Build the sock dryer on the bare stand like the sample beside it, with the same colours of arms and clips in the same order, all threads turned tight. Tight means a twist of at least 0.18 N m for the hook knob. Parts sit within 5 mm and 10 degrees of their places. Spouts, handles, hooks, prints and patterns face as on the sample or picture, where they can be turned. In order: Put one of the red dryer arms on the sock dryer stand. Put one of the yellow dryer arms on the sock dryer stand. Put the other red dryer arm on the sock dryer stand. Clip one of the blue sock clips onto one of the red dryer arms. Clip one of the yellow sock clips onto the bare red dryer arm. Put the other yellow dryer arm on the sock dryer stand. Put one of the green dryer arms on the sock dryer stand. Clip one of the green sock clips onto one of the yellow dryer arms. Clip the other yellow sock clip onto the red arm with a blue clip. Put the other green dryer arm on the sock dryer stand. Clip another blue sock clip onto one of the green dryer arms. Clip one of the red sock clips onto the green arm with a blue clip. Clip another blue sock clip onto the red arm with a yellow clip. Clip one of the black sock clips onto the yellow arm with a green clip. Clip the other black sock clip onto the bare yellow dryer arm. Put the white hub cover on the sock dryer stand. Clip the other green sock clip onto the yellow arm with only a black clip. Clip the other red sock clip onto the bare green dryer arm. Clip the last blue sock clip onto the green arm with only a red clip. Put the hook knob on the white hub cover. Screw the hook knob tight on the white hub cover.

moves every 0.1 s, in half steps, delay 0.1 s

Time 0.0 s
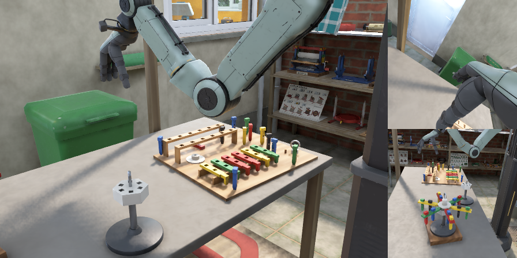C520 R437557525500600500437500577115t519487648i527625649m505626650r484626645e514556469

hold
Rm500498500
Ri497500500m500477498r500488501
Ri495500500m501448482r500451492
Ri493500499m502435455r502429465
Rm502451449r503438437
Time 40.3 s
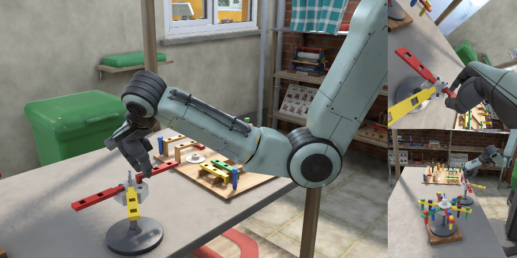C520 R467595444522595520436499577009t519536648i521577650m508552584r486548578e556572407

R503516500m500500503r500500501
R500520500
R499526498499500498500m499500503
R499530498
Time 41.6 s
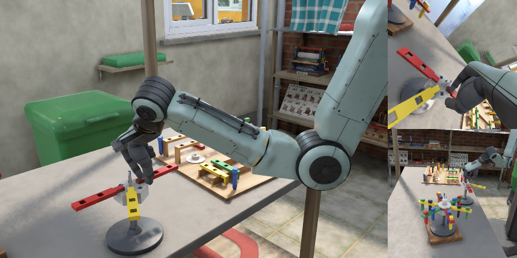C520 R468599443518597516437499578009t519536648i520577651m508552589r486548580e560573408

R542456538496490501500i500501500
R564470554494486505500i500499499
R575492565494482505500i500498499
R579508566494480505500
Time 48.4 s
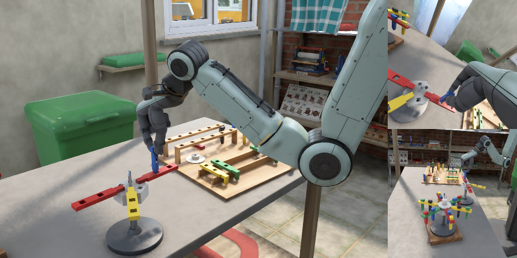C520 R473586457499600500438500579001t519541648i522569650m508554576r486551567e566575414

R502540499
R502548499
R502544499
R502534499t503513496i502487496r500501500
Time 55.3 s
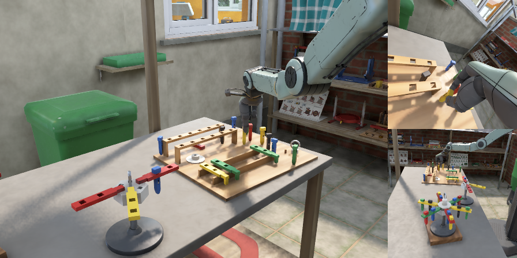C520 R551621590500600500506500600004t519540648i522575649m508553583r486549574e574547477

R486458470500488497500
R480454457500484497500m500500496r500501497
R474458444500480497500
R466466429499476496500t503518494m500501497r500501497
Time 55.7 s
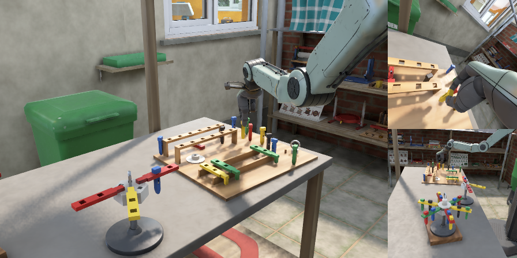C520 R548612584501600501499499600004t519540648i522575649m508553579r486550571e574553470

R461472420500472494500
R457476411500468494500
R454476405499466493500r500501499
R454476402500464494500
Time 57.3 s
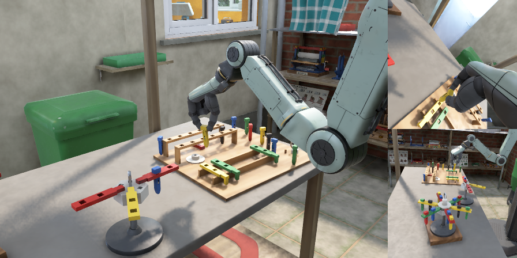C520 R506589504506599514414498551005t519540648i522575649m508554576r486552568e576575426

R441478411497466500500
R439476412497464500500
R436476415497464503500
R435476416494464502500
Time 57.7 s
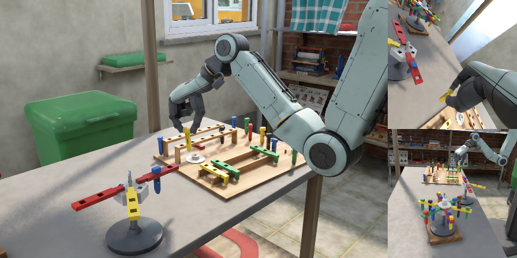C520 R493584485503599515404498527005t520540648i522575649m508554576r486552568e573575423

R433476418494464502500
R432476419496464501500
R430476420493466501500
R429476421493466501500
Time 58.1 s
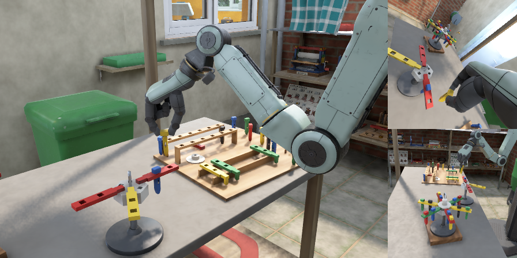C520 R478578467498599513400498500005t520540648i522575649m508554576r486552568e565573424

R427478423492464499500
R426478424492464499500
R426480424492466499500
R426484421492466499500
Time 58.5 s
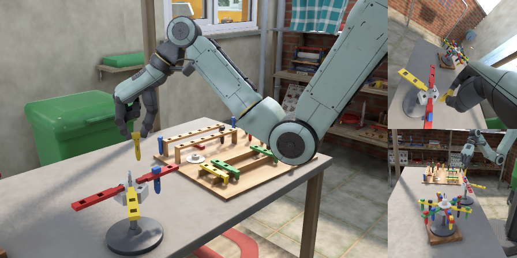C520 R462573449496600507404498474005t520540648i522575649m508554576r486552568e552568426

R425492420492464499500t504518494
R426504421492464499500
R431520427493468501500
R443540441494474500500
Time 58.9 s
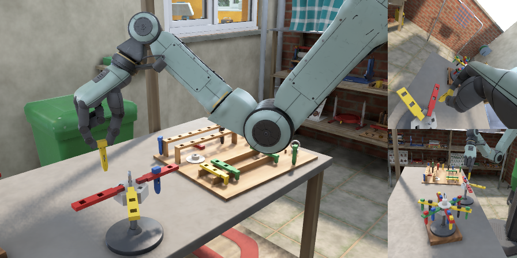C520 R445572432497600501414498449005t520540648i522575649m508554576r486552568e538561426

R460550458497482500500
R480544480498492501500
R495530494
R500514500498500501500
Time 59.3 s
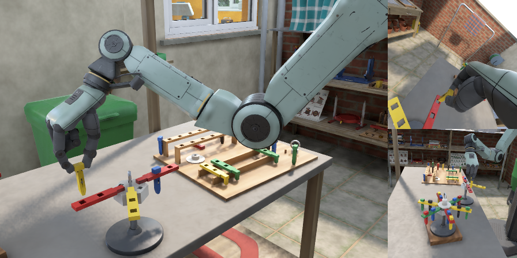C520 R436581422498600498422498437005t521540648i522575649m508554576r486552568e533558423

hold
hold
hold
hold
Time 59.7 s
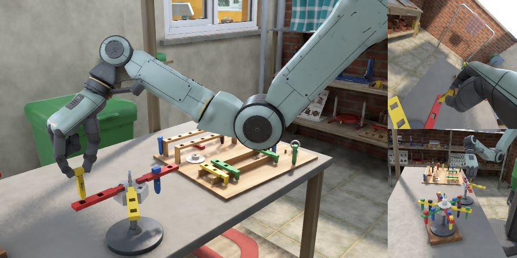C520 R436583422498600498422497437005t521540648i522575649m508554576r486552568e534559423

hold
R501502502500496503500
R500506503501492504500
R500512503500494503500
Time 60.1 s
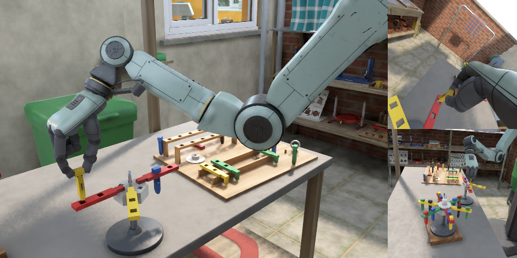C520 R436584423496600498424496435005t521540648i522575649m508554576r486552568e534559423

R500516500498496501500
R500524500
R500530500
R500540500
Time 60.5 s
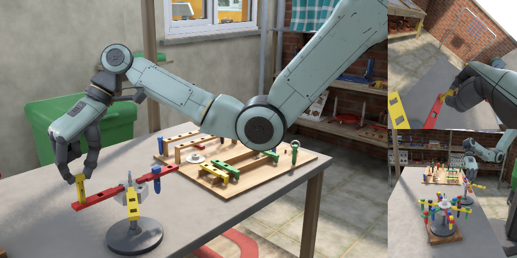C520 R436588423496600497426495433005t521540648i522575649m508554576r486552568e535559423

R500548500
R500546500
R501538502t501514496i501486496
R501522502t500505499i500495499
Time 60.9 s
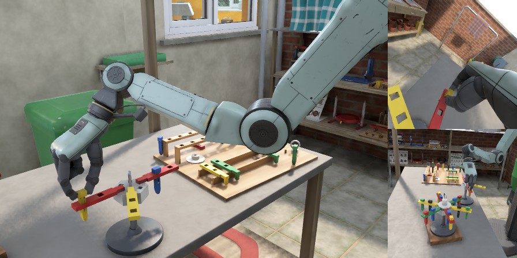C520 R436598423496600497426495433005t521540648i522575649m508554576r486552568e537561423

R500510500t500499500i500501500
hold
Rt500499500
Rt500498500i500500499
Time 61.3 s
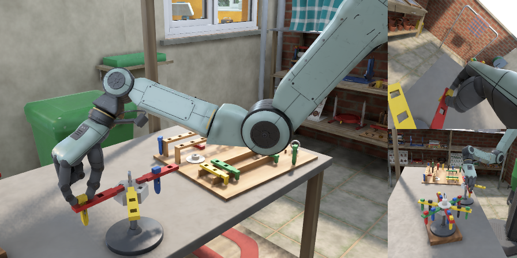C520 R436600423496600497426495433007t520539648i521578650m508554576r486552568e538561423

Rt500496500i500502500
hold
R501494502t500496500i500502500
R501482502t501496500i500501500
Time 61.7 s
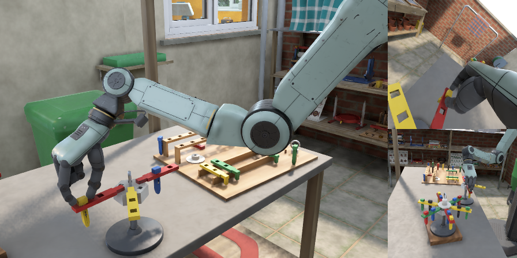C520 R436600423496600497426495433011t520536648i521580650m508554576r486552568e538561423

R505462506501500502500t500496500i500499500m500499504r500499503
R516440516i499500500m500499508r500499506
R534434531501500502500t498501501m499499513r500497512
R555450550504502502500t499500500
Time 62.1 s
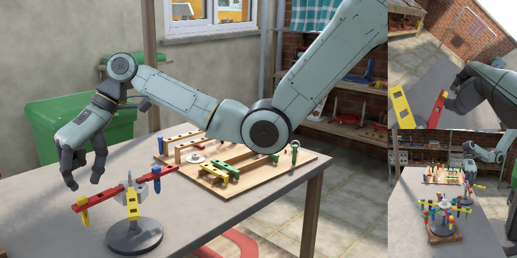C520 R438590425494600498426495433014t521532648i521580650m508552582r486550572e538561423

R570472564504502502500t500507499i501494499m500500504r500499504
R575494570504500502500t500501500i500499500m500500502r500500502
R576508572507500502500t500502500i500499500
R578518571507502502500t501508498i501493498m500500498r500500498
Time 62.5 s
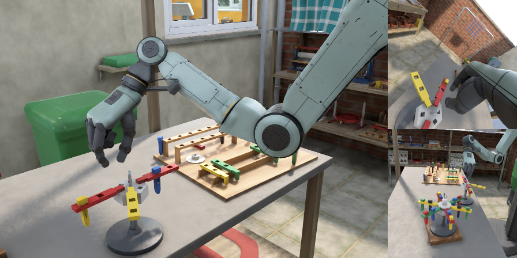C520 R456585441491600503425495434010t520536648i521578649m508552589r486548580e549566428

R576522569506502500500t500499501i500500501m500501500r501500500
R578524571506502500500t500503500i500497500m500500499r500500499
R576524572507502502500t499495502i499505502m500500502r500500502
R576524572507502502500i499502500
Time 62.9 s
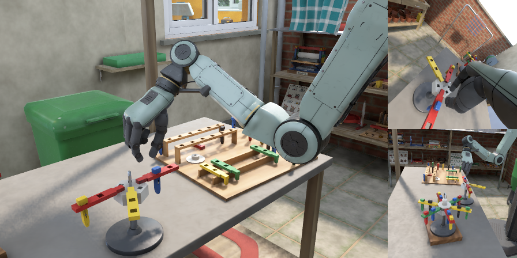C520 R473590457489599508424497435007t520538648i521576650m508552589r487548579e561571429

R576522569507502502500r500500501
R576522569507502502500t500498500
R575522570506502500500
R575524570506502500500
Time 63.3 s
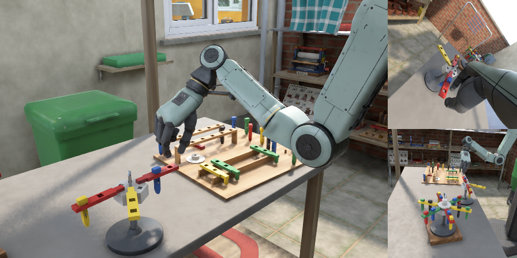C520 R490595472487598512423498436011t520535649i520578650m508552590r487549580e570573430

R575524570507502502500
R575524570507502502500
R574528569507502502500
R572532567507502502500
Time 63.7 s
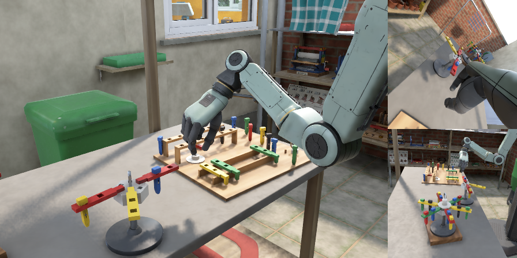C520 R505600486484597516422498437011t520534649i520578650m508552590r487549580e575574431

R570542564506502500500
R563556559506502500500
R552568550506502500500
R537576534
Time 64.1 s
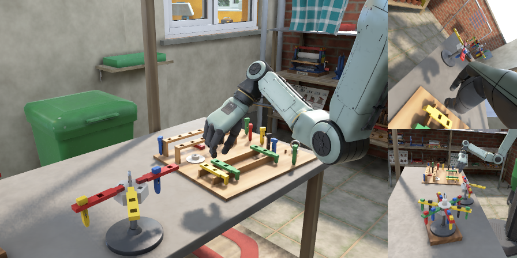C520 R520610500483596520421499438011t520534649i520578650m508552590r487549580e580574433

R522570520
R509550508503500500500
R501528502
R500512500
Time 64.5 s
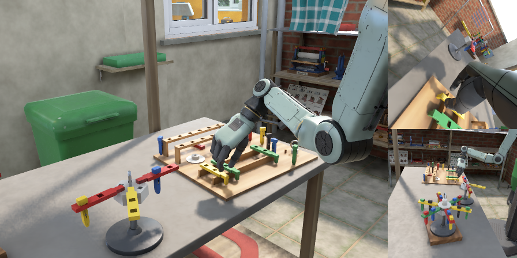C520 R524624504482596521421499438011t520534649i520578650m508552590r487549580e582574433

hold
hold
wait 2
R499510498
R499520498
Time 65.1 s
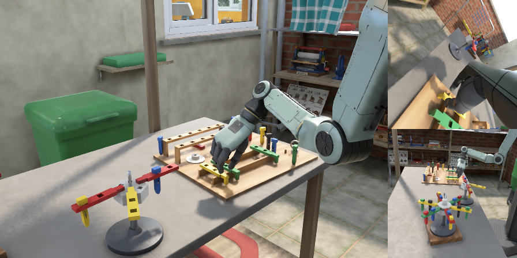C520 R524625504483596522421500438011t520534649i520578650m508552590r487549580e582574433

R498524501
R498524501t500502500
R500522500t500506500i500496500
R502516499
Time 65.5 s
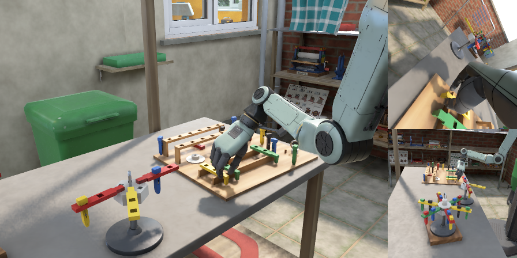C520 R524629504483596522421500438011t520535649i520578650m508552590r487549580e582574433

R502508499t500505500
R500502500t500505500i501496500
Rt500505500i501496500
Rt500501500i500501500
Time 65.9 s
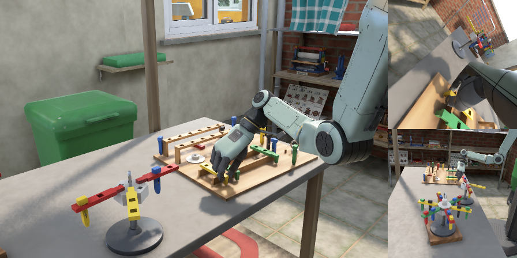C520 R524632504483596522421500438003t520541649i521574650m508552590r487549580e582574433

Rt501507497i501493498m500500498r500500498
Rt501515494i502486495m500499496r500500496
R500498500t502519493i503480493
R499486498m500500496r500500496
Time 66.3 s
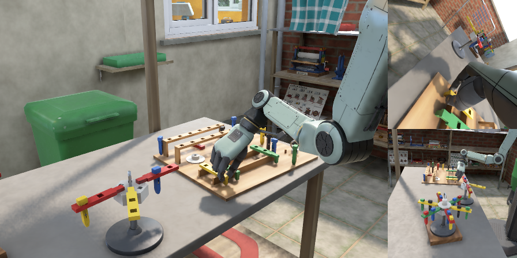C520 R524632504483596522421500438000t520543648i521573650m508552587r487549577e582574433

R495470497m500500496r500500497
R483448486500504500500t502518494m500500496r500500497
R470430473500508500500m500500496r500501497
R457424461500510500500m500500496r500501497
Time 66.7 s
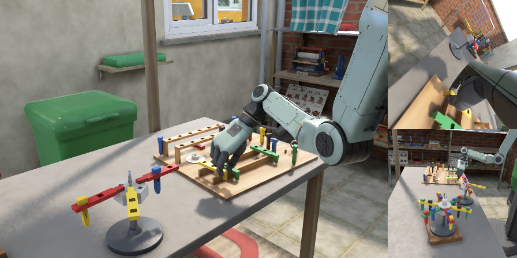C520 R522625502483596522420500439000t520543648i521572650m508552583r487549574e582574432

R443426451500512503500
R436432446500512503500m500500496r500501497
R434438443500514503500
R432440445500514503500
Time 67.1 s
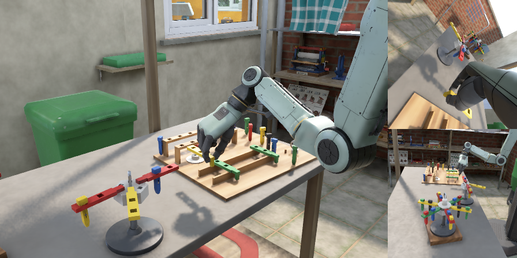C520 R510608492484596524415500447000t519543648i521572650m508552579r487550571e581576426

R431444440500514503500m500502499r500501498
R430446439501516504500
R429450437500516506500
R426454437500514506500
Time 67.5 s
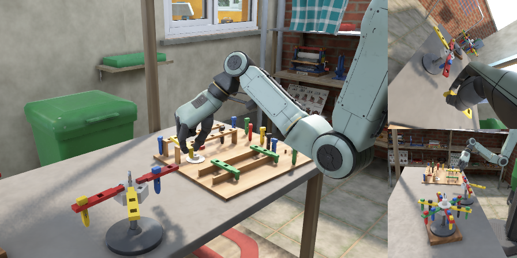C520 R495596479486595527410499457001t519543648i521572650m508554576r486551568e578576422

R424460438501514504500
R422466435501516504500
R422472432500516503500
R421484431501516504500
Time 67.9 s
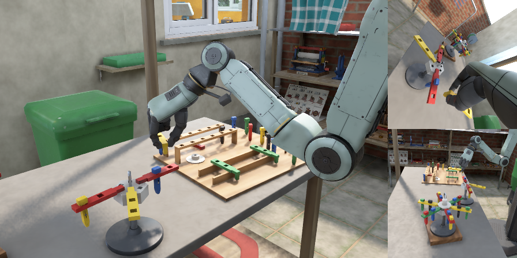C520 R477587465488595529405497469001t519543648i521572650m508554576r486551567e572575420

R423504434501516504500
R439534447501514504500
R459558464501508502500
R480556483501504502500
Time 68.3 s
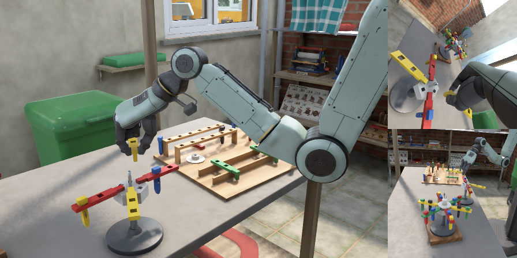C520 R461588452490594531402495481001t519543648i521572650m508554576r486551567e565574416

R495540497
R501522502
hold
hold
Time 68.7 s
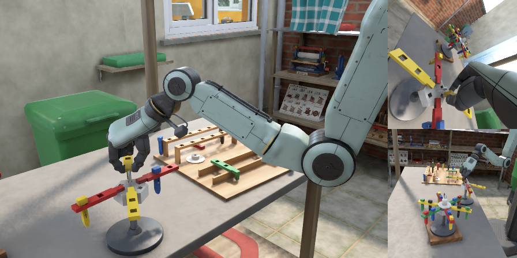C520 R458597449490594532402495483001t519543648i521572650m508554576r486551567e567575414

hold
hold
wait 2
R503504500500496500500t503518494m500500499
R503508500
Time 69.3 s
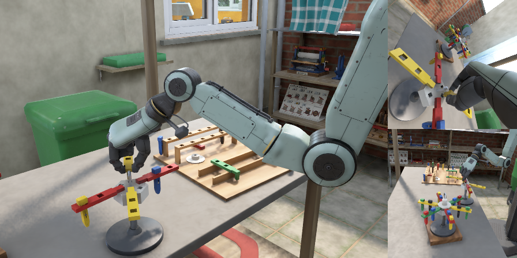C520 R458597449490594532402495483001t519543648i521572650m508554576r486551567e568575414

R501508502500498500500
R500508500
R500508500
R500508500
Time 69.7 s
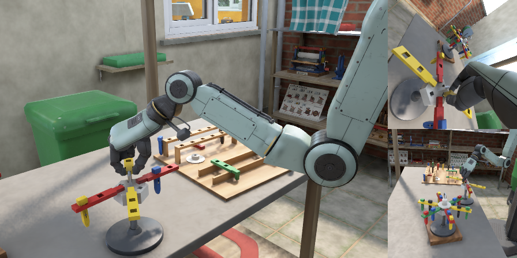C520 R458598449489594531402495481001t520543648i521572650m508554575r486551567e569575414

hold
hold
hold
R500508500
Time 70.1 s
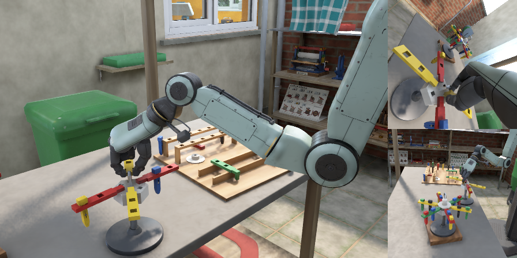C520 R458599449489594531402495481001t520543648i521572650m508554575r486551567e569575414

R500512500
R502516499
R502516499t503513496i502486496
R500510500t502504499i501495499
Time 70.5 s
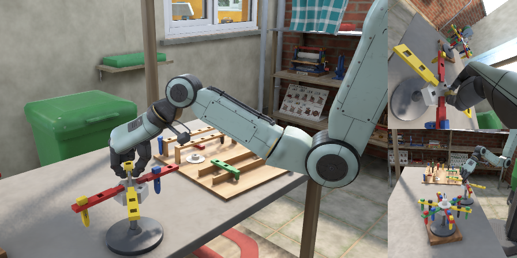C520 R458600449488594532402494481001t519543648i521572650m508554575r486551567e569576414

R501504502t501500500i500501500
R501502502t500499500
R500498500t500499500
R500486500t500499500i500500499
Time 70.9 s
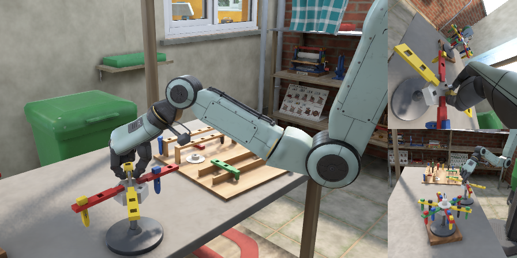C520 R458601449489594531402495481003t519542648i521575650m508554575r486551567e569576413

R501476502t501497500i500502500
R507474505495500497500
R514480507492500494500t500498500
R516490507491502492500t500497500m500499506r500498505
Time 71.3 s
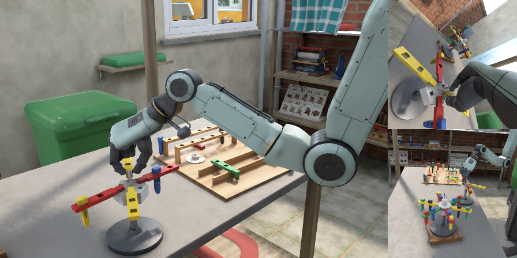C520 R459597450490595530402496481006t520540648i521576650m508554575r486551567e568575414

R518500509489502491500t500497500m500499507r500497508
R510508505494502492500m500499510r500498509
R504516502m500500505r500499507
R503524500499500498500
